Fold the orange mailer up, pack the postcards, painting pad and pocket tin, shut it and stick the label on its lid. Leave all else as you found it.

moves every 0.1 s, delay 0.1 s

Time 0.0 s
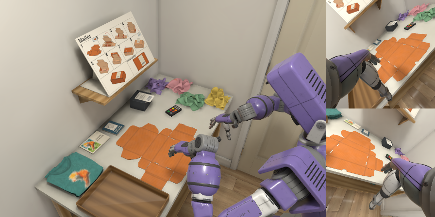C539 R575733484500600500431500572096t515488623i521606624m504606625r487607622e655700506 L523718426500600500569500428096t515512623i521394624m504394625r488393622e536707343

hold
R500496500e500509495 L500496500
R499487500e499518486 L500487500e501489500
R499479500501500501500e499519478 L500479500501500501500e502480499
R500477500e499515474 L500477500e503477498
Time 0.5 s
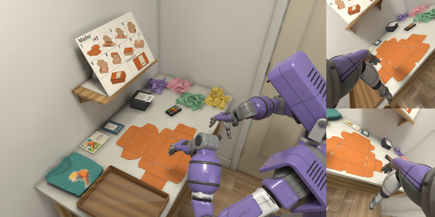C539 R575729484500600500431500572096t515488623i521606624m504606625r487607622e655703503 L523714426500600500569500428096t515512623i521394624m504394625r488393622e536705343

R501482500e499513472 L500481500500500500500e504479499
R501491500500500499500e497517472 L500491500499500499500e503487500
R500500500499500499500e496519478 L500500500
R500504499e497513489
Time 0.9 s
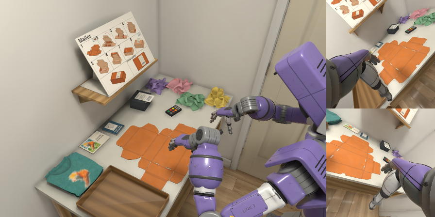C539 R575723484500600500431500572096t515488623i521606624m504606625r487607622e654709492 L523708426500600500569500428096t515512623i521394624m504394625r488393622e538696342

hold
hold
hold
R500499500 B501499501
B504494506
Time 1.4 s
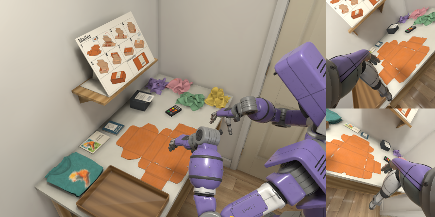C539 R575724484500600500431500572096t515488623i521606624m504606625r487607622e654713490 L523708426500600500569500428096t515512623i521394624m504394625r488393622e538697342

B509487514
B514480522
B519474528
B523469533
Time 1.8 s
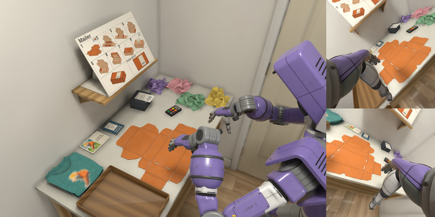C539 R573723486500600500428500570096t515488623i521606624m504606625r487607622e651713495 L523708426500600500571500430096t515512623i521394624m504394625r488393622e540697344

B525466536
B525466537
B524467536
B522470534
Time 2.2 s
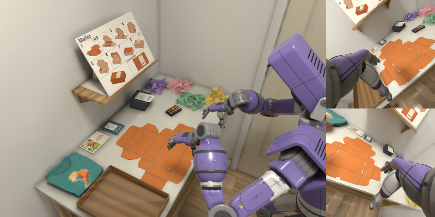C539 R566724495500600500422500562096t515488623i521606624m504606625r487607622e643713511 L523708431500600500578500438096t515512623i521394624m504394625r488393622e548697350

B519474529
B515480522
B510486515
B504493508
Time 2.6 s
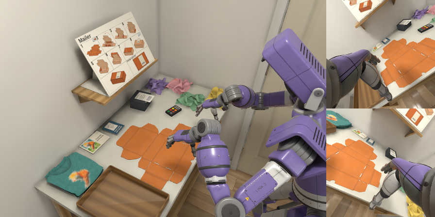C539 R559724502500600500417500555096t515488623i521606624m504606625r487607622e635713524 L522708434500600500583500445096t515512623i521394624m504394625r488393622e554697355

hold
hold
hold
hold
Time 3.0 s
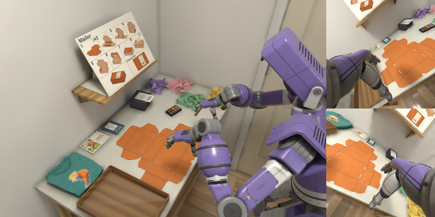C539 R558723502500600500416500554096t515488623i521606624m504606625r487607622e633713526 L522708433500600500584500446096t515512623i521394624m504394625r488393622e555697355

hold
hold
hold
R490511508500499499500 L487516503500499499500
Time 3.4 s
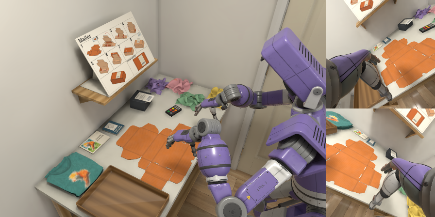C539 R558724502500600500416500554096t515488623i521606624m504606625r487607622e633713526 L522708433500600500584500446096t515512623i521394624m504394625r488393622e555697355

R479521516 L474532507499498499500
R474527519499499499500 L468541508499497498500
R473526519499499499500 L468540508499497499500
R474526519499498499500 L469540508499497499500
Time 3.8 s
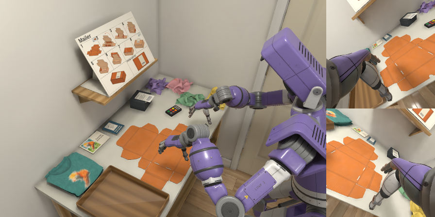C539 R550732508502600499415502553096t515488623i521606624m504606625r487607622e633713526 L512721436502600499586497448096t515512623i521394624m504394625r488393622e556701358

R474526519499498499500 L469540508499497499500
R474526519499499499500 L469539508500497499500
R474526519499499499500 L468540508500497499500
R474525518 L468539508499497500500
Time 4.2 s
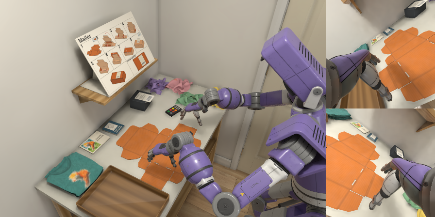C539 R540743516505600497414506551096t515488623i521606624m504606625r487607622e630713524 L499737439505600498588495452096t515512623i521394624m504394625r488393622e556707365

R475526518500499500500 L470539508499497500500
R480528514500498500500 L477538506
R487529510500499500500 L484536504500498500500
R494531505 L491535502
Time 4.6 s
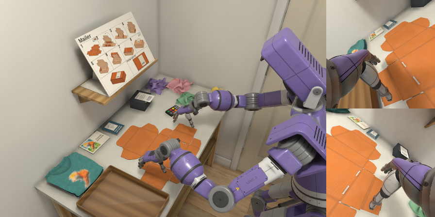C539 R531754523506600497413507549096t515488623i521606624m504606625r487607622e624711520 L488753442507600497589493455096t515512623i521394624m504394625r488393622e555711375

R498529501e500504495 L497530501
R500519500 L500519500
hold
hold
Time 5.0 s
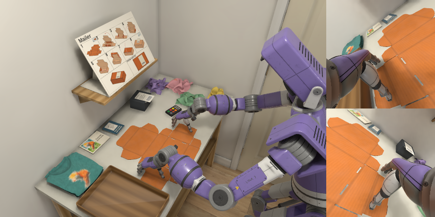C539 R530764524506600497413507549096t515488623i521606624m504606625r487607622e624713518 L487764442506600497589493456096t515512623i521394624m504394625r488393622e557714378

hold
R499501500 L500501500
R499503500 L500504500
R500505499 L500506500
R501506500 L501506500
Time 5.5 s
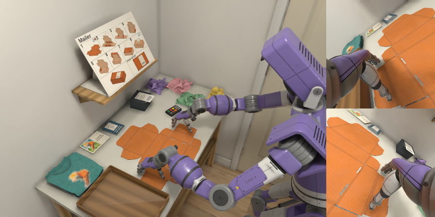C539 R529764524506600497413507549096t515488623i521606624m504606625r487607622e623713518 L487764443506600497589493456096t515512623i521394624m504394625r488393622e557714378

R500507500 L501505500
R500507500 L500506500
R500506499 L500506500
R500506499 L501506500
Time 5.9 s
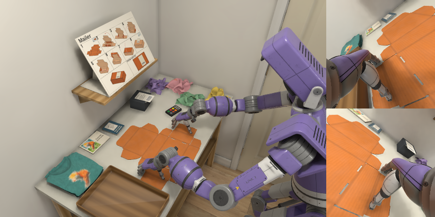C539 R530767524506600497413507549096t515488623i521606624m504606625r487607622e623714517 L487767443506600497589493456096t515512623i521394624m504394625r488393622e557715379

R500506499 L501506500
R500500500 L500500500
hold
hold
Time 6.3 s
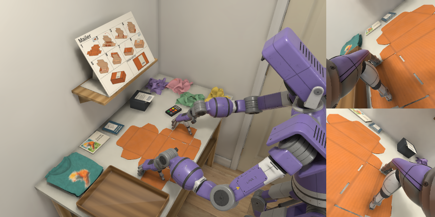C539 R530768523505600497413506549096t515488623i521606624m504607625r487607622e624714517 L487768442506600497590494456096t515512623i521394624m504393625r488393622e558715379

hold
hold
hold
R502500496 L504501501
R505501493 L509502503500501500500
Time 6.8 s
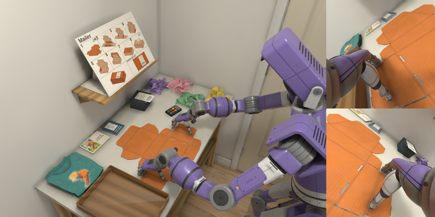C539 R530768523506600497413507549096t515488623i521606624m504606625r487607622e624714517 L487768443506600497590493456096t515512623i521394624m504394625r488393622e558715379

R513501495500500499500 L517502504
R521501500 L523501506
R527501505 L526501507
R528501506 L526501507500501499500
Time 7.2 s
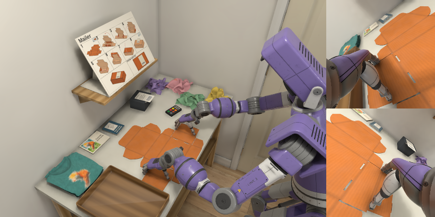C539 R536768522506600497413507549096t515488623i521606624m504607625r487607622e628716518 L494768445505600497589494455096t515512623i521394624m504392625r488393622e560717377

R529501506499501499500 L526501507m501502501
R528501506 L527502507
R528501507m500498500 L527501507499501499500m501503501
R528501507500501500500 L527501507
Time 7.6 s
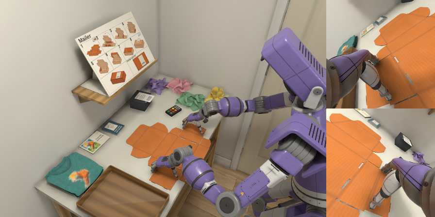C539 R548768524506600497414507550096t515488623i521606624m504607625r487607622e640719523 L505768447505600497589494454096t515512623i521394624m504392625r488393622e564720374

R528501506m500498501 L526502507500501499500
R529501506500501499500 L527502508500501499500m500503500
R528500506499501499500e525497511 L527502507
R527501506e525496511 L527502507499501499500
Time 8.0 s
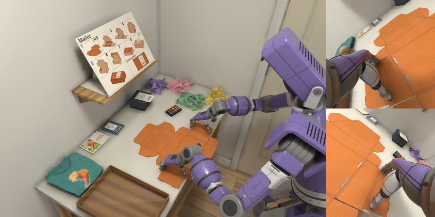C539 R559768527506600497414507551096t515488623i521606624m504607625r487607622e651720527 L516768450505600497588494454096t515512623i521394624m504394625r488393622e568722372

R523501502 L523501502
R517501497 L518501498500501499500
R509501496m499498500 L510502497
hold
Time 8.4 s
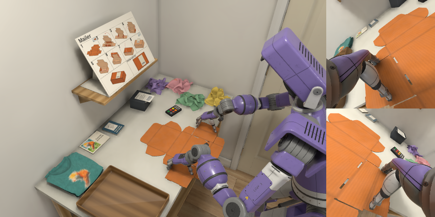C539 R568768527506600496414507551096t515488623i521606624m504607625r487607622e660719530 L525768451505600497588494453096t515512623i521394624m504394625r488393622e571724371

R500501500
hold
R500499500 L499499499
R498490501 L496491499i500501500m501502501
R495481500 L489481500
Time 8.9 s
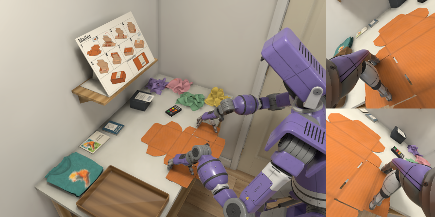C539 R568768527506600496414507551096t515488623i521606624m504606625r487607622e661719530 L525768451505600497588494453096t515512623i521394624m504394625r488393622e571724370

R486477485m501500500 L478476507m500499500
R477479466m501501500 L468475514i500499500
R472481457 L464477519e476487527
R472481456m500501500 L464477519
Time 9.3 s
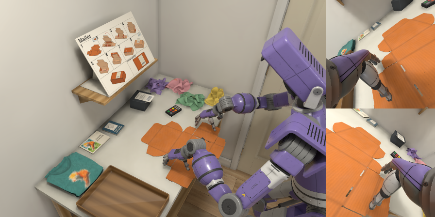C539 R563760521506600496414507551096t515488623i521606624m504606625r487607622e654719529 L517759453506600497588493453096t515512623i521394624m505395626r488393622e566721375

R472481456 L464476519
R474482458e460499480 L466478518
R484488474 L479486511
R493495490 L492495504
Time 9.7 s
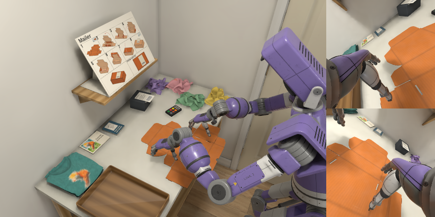C539 R552752502506600496414508551096t515488623i521606624m504606625r487607622e638721520 L502750461507600497588493453096t515512623i521394624m504394625r488393622e556715387

hold
hold
L500500500
Rt517508502i501507497m500503500r500501500
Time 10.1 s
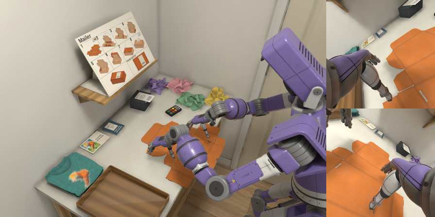C539 R550751500506600496414507551096t515488623i521606624m504606625r487607622e635720519 L500748462506600497588493453096t515512623i521394624m504394625r488393622e555714388

Rt548538497i502518491m500515497r499508497
Rt558569479i504530480m500527492r498521491
Rt536587460i505529477m500534484r497525486
Rt494579455m500526484r496525482
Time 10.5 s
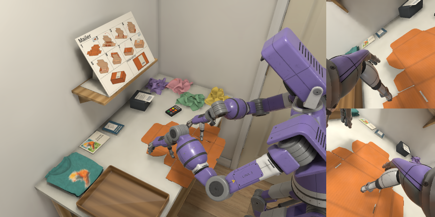C539 R550751500506600496414508551085t563523620i523624615m504623622r487617618e635720519 L500748462506600497588493453096t515512623i521394624m504394625r488393622e555714388

Rt477549471i502508491m500516488r497516487
Rt485519488i500504495m500509491r498510490
Rt492506497i500504496
R501501499t495502500 L500500500500499499500
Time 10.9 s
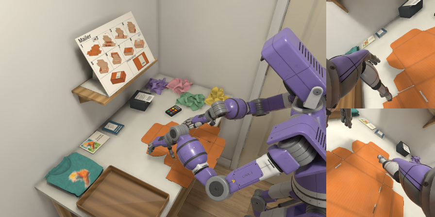C539 R550751500506600496414508551029t560601576i526639603m504651605r483643600e635720519 L500748462506600497588493453096t515512623i521394624m504394625r488393622e555714388

R507504493501499501500 L499501499504497494500
R513507486501498502500i500503496 L497501498508494488500
R516509481501497502500t500501499 L496501496510492485500
R515509481501497502500 L496500497510492485500
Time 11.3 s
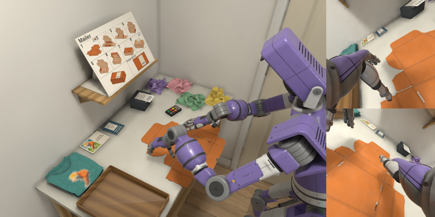C539 R553752497505600497414506550029t555603576i526642599m504653602r482644597e638722519 L500749462515599502589488456096t515512623i521394624m504394625r488393622e555714389

R515509482501497502500i501503496 L497501497509493485500
R516509482501497502500t500500499 L497502497510492485500
R516509481501497502500t501500500 L497502497510492485500
R516509482501497502500t501500500i500502497 L497502497510492485500
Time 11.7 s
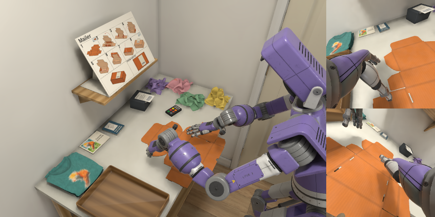C539 R559756490502600499411502546029t555604574i527642599m504653602r482644597e643726517 L499749461535592519589474463096t515512623i521394624m504394625r488393622e555714390

R516510482501497503500t500500501e513505497 L497501497510492485500
R515509482501497503500t499500500i500503496 L497502497509492486500
R515509481501497502500t501500500 L497502497509492486500
R515509483501498502500t500500499 L497502497510492486500
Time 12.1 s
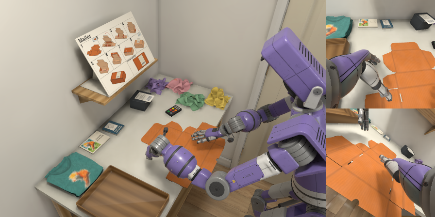C539 R565760482498600500409498542029t556604575i526642599m504653602r482644597e649728515 L498749461550578536586459469096t515512623i521394624m504394625r488393622e555714391

R516510482501497502500i500502498 L497502497510492485500
R516509482501497502500t499500500i500502498 L498503497509493485500
R515509482501497502500i500502497 L498503497510493485500
R515509482501497502500e510504496 L499503497510492486500
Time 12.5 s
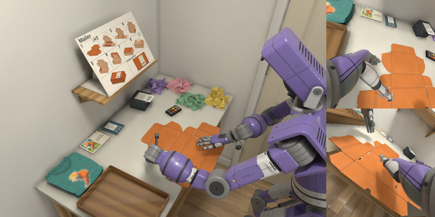C539 R572763474494600502408494539030t555604574i527644597m504653602r482644597e654731512 L498749460561560552579446471096t515512623i521394624m504394625r488393622e554713393

R516509482501497502500 L499503497509492486500
R516509482501498502500i501502498 L499504497509492485500
R515510482501497502500 L498503497510492485500
R515510481500497503500i501502497 L499503498510492485500
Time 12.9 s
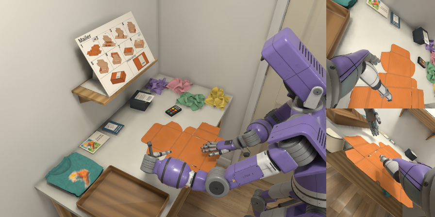C539 R578767467491600503407491535030t555604574i526643598m504653602r482644597e659733510 L497749460564538566569434471096t515512623i521394624m504394625r488393622e554713394

R516509482500497503500 L499503498509492485500
R515508483501497502500i500499501e509503495 L499504498509493486500
R509505489 L499502498506495492500
L500500500502498497500
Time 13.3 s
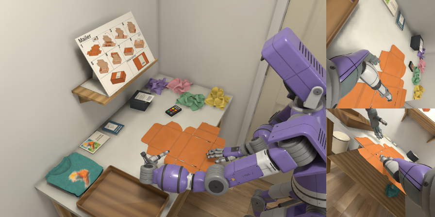C539 R584771459487599504406487531030t555604574i527645595m504653602r482644597e664735507 L497750459562514577557424468096t515512623i521394624m504394625r488393622e553711396

L500500500
hold
hold
R500507500 L501501500
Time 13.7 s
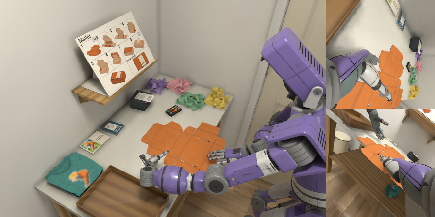C539 R585771458487599504406487530030t555604574i527644597m504653602r482644597e664735507 L497750459561511578555423468096t515512623i521394624m504394625r488393622e553711396

R501513501 L501501501
R502517501 L501501502
R501516500 L501500503
R501516500
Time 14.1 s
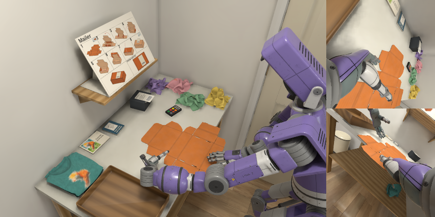C539 R586776458487599504406487530030t555604574i527644597m504653602r482644597e665735506 L497750459561511578555423468096t515512623i521394624m504394625r488393622e553712396

R501516500500500501500 L501501502
R501517500m500499502e502500500 L502501502
R501515501
R501510501
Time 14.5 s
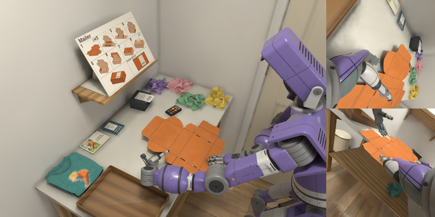C539 R586782458486599504406486530031t555604574i527644597m504655600r482644597e667736506 L498750460561511578555423468096t515512623i521394624m504394625r488393622e554712397

R501504500 L500500500
hold
Rm501499501
L501501502
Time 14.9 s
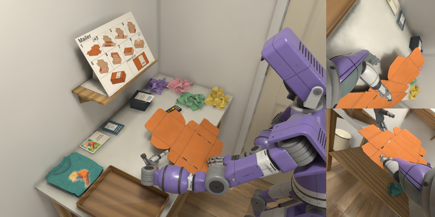C539 R586785459486599504406486530030t555604574i527644597m504654602r482644597e667736506 L498750460561511578556423468096t515512623i521394624m504394625r488393622e554712397

L507501510500499500500
L513501519
L516500524
L516500525500499500500
